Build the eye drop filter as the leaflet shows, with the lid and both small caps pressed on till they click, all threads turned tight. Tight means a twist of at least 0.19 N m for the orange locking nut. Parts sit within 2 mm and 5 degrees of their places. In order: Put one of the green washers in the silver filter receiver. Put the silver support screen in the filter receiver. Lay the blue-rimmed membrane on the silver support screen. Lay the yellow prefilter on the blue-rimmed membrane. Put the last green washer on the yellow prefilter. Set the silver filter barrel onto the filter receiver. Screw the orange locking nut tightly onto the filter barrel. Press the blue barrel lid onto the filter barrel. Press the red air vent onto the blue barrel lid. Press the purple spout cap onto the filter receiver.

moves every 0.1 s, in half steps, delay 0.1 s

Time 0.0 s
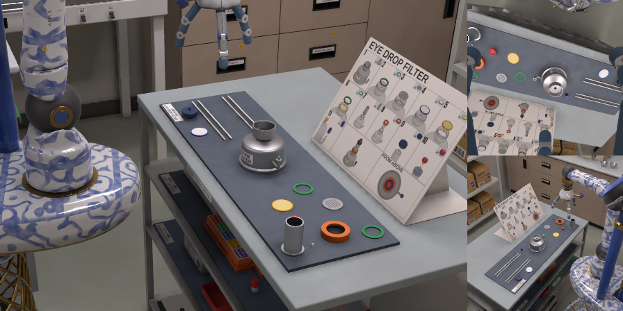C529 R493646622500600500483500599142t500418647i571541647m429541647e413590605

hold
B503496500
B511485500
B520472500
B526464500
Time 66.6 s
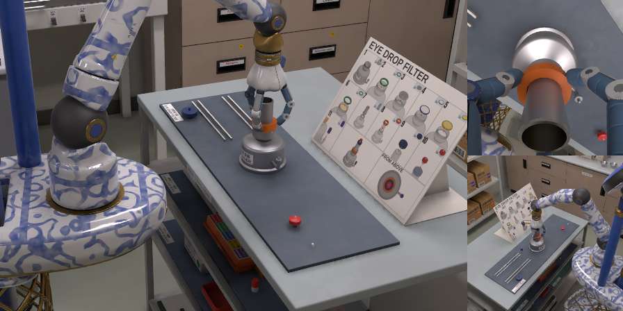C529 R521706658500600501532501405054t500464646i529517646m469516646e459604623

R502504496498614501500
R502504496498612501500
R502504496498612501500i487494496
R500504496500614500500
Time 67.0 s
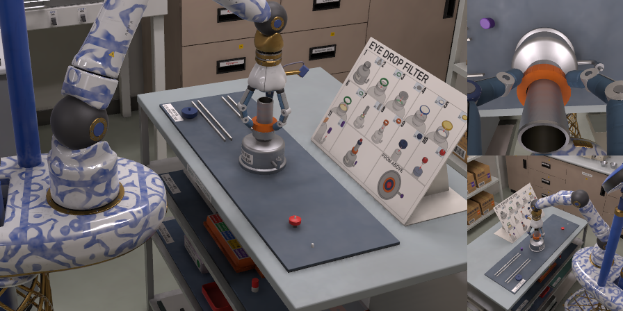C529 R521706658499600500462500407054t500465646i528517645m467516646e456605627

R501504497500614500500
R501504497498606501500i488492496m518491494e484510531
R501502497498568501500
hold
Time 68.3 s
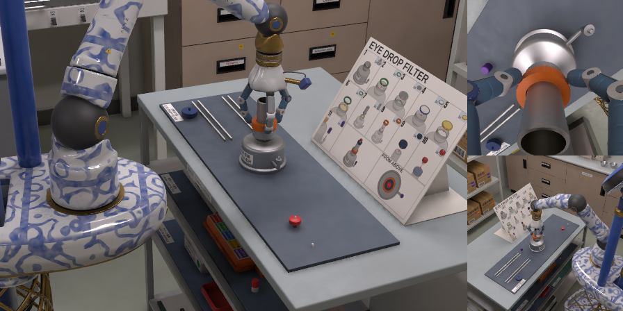C529 R521706658499600500433499426060t500462646i531519646m464519647e454606632

R500500500500390500500
R500498500499388498500m501499500
R500498500500388500500
R499498498500390500500
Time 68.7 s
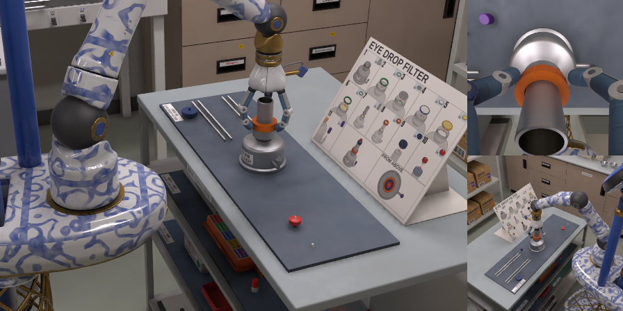C529 R521706658500600499509499400061t500461646i531519646m465518647e456605627

R500500500500390500500
R500500500500390500500
R500500500500390500500
R499500498500390500500
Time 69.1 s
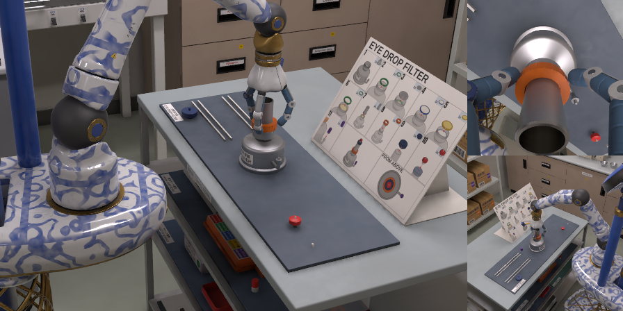C529 R521706658500600499579499438061t500460646i531519646m465518647e459604622

R499498498500390500500
R500498500500390500500t500502499
R500500500500390500500
R500500500500388500500t500501500
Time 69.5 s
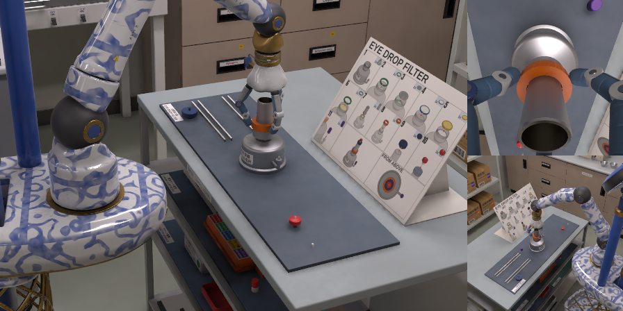C529 R521706658501600500599499515061t500462646i532520646m465518647e461603618

R500500500500390500500
R500500500498390501500
R500500500498390501500i499498500
R499500498500390500500t500499500
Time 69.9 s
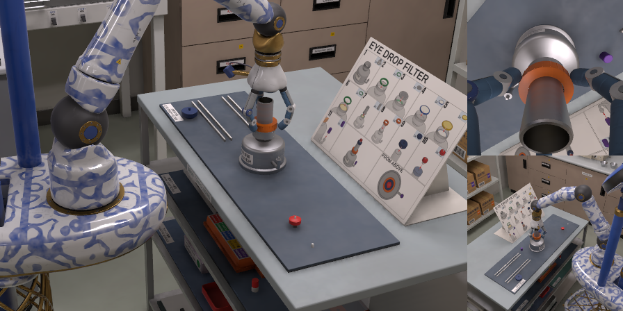C529 R521706658500600500557500582061t500462646i533520646m465518647e464603614

R499500498500388500500
R499500498500388500500i498497499
R500500500500390500500
R500500500500390500500i497497499
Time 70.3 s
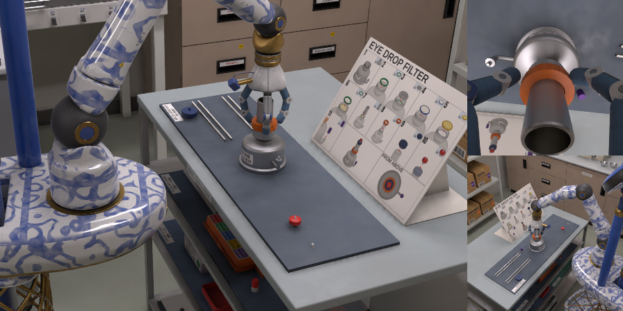C529 R521706658500600501468499595061t500461646i533519646m465518647e467604610

R500500500499390498500
R502500499499390498500
R502498499500390500500i498498500
R500500500498390501500
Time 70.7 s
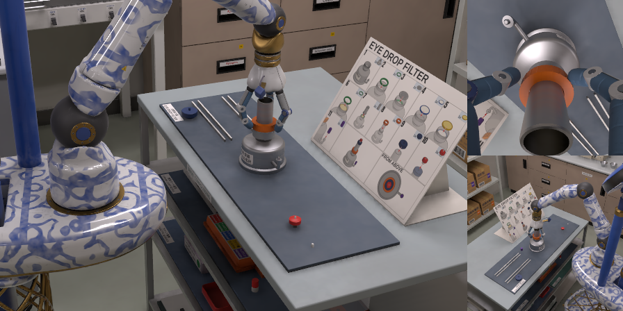C529 R521706658500600500414500551061t500461646i532519646m465518647e470605606

R500500500498390501500
R500500500500390500500
R500500500500388500500
R498500501500388500500i499500500m501500499
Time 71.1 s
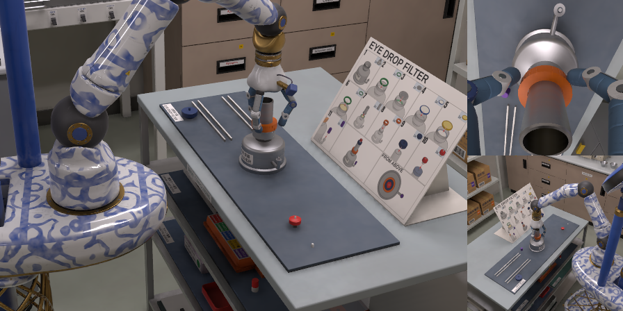C529 R521706658500600500404500472060t500461646i531518646m465518647e474606602

R500500500500398500500i500501500
R500500500500436500500i501501500
R500500500500476500500
R500500500500496500500
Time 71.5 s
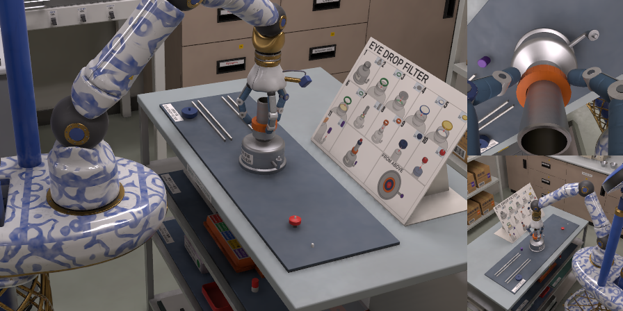C529 R521706658500600500429500429060t500461646i531519646m465518646e476608600

hold
Rt500502501i499499501m502501501
R500498500500502500500t500504501i497498501m504500501
R500498500500504500500t500505501
R500500500500506500500t500502500i496497500m500501500
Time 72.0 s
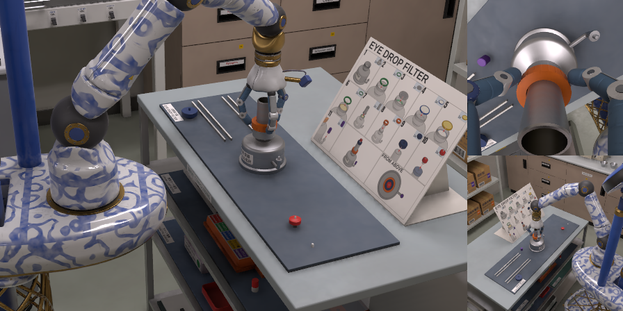C529 R521706658500600500429500430057t500463647i530518647m467519647e476608600

R500500500500506500500t500504499i497498499m504498499
R500500500500508500500t500508497i491495497m510494497
R500500500500518500500t500512496i486492495m515491495
R500500500500554500500t500512496i486492495m515490495
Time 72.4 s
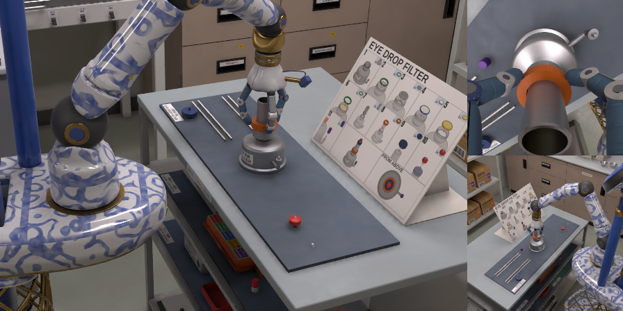C529 R521706658500600500425499434055t500465647i529517646m468519646e476607600

R499498498502590499500
R500498500502606499500t500511497i486493495
R500498500500610500500
R502498499500610500500
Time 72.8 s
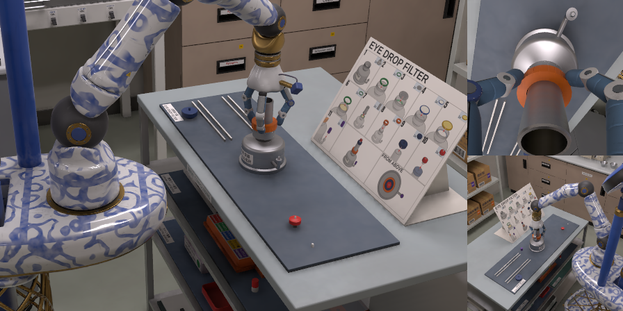C529 R521707658500600500400500493054t500466646i529517646m468519646e472606604

R502498499500610500500
R502498499500610500500
R503498501500610500500
R503498501502610499500t500510497m513489496
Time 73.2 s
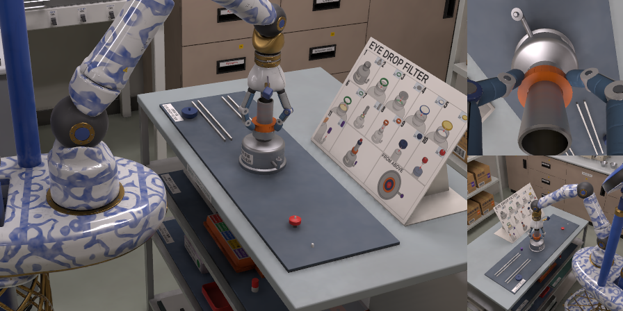C529 R521707658499600500426499568054t500466646i529518646m468519646e469604608

R503498498502612499500
R503498498500610500500
R503498498500610500500
R503498498500610500500i484494495
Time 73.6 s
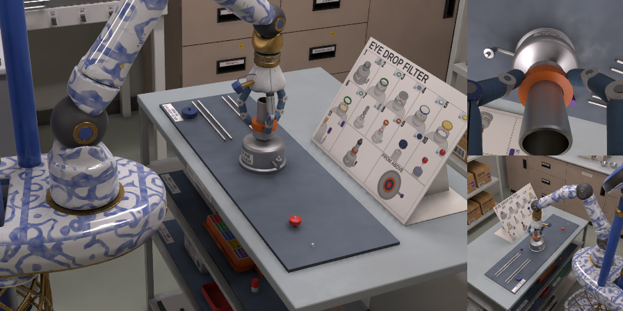C529 R521707658500600501499499600054t500466646i530517646m469519646e466604611

R503498498500610500500
R505498497500610500500
R505498497500610500500
R504498495500610500500
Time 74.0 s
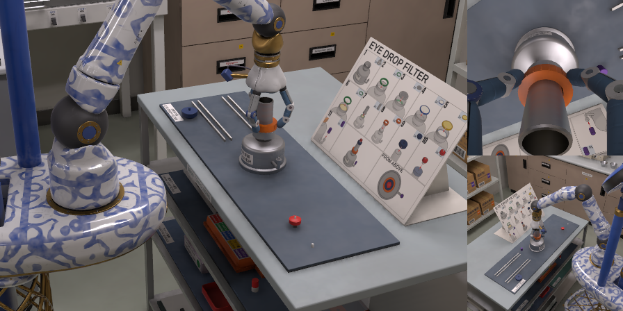C529 R521707658500600501572500570054t500466646i530517646m469519646e464603615

R504498495500610500500
R504498495500610500500
R504498495500612500500i482495495m511489496
R503498493500612500500
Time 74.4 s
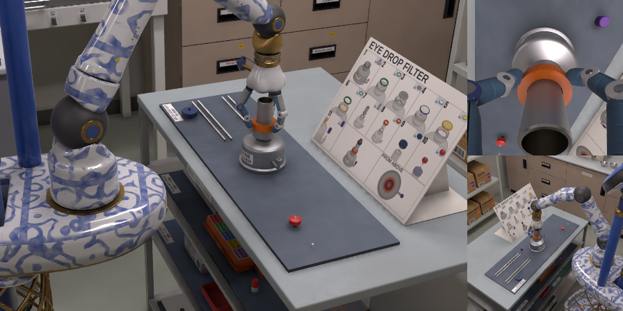C529 R521707659500600501600500496054t500465647i530517646m469518646e461603619

R501498494498610501500
R501498494498610501500
R501498494500610500500
R499498494500610500500i485496496m513492496
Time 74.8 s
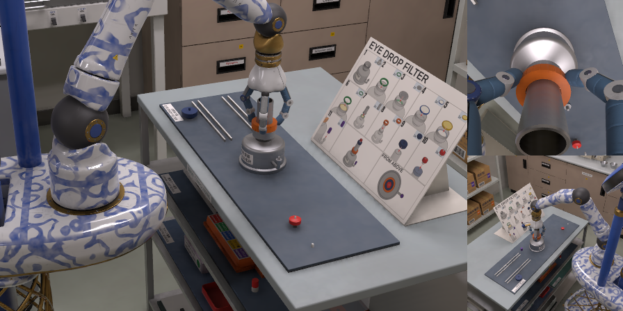C529 R521707659500600500557500418054t500464647i528517646m468516646e459604623

R500498496500610500500
R500498496500610500500
R500498496500610500500t500513496i487495495
R501498497498610501500
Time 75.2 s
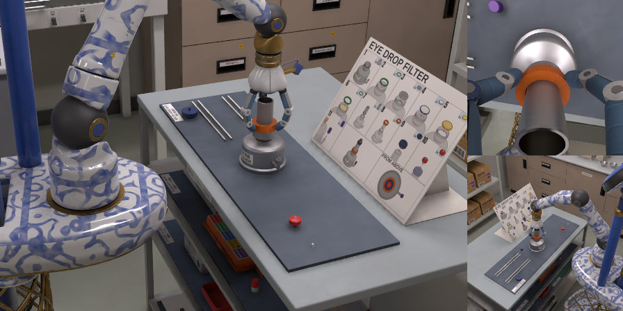C529 R521707658500600500490500401054t500464647i527517646m467516647e456605627

R499498498500610500500
R499498498500610500500
R501498497501602502500e484510531
R502498499500564500500t500512497i489493496m516492495
